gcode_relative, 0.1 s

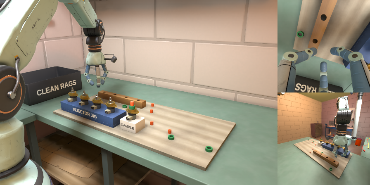R 424 380 95, -1 0 -100, -99 -16 1, 37, tips 0 -26 147, 23 13 147, -23 13 147. Base. Camera -40 -561 398, 57 76 -33, 79 -61 -2

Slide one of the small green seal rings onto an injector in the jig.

G91 G1 X19.3 Y5.6 Z-5.6 A0.0 B-0.1 C0.2 S36.7
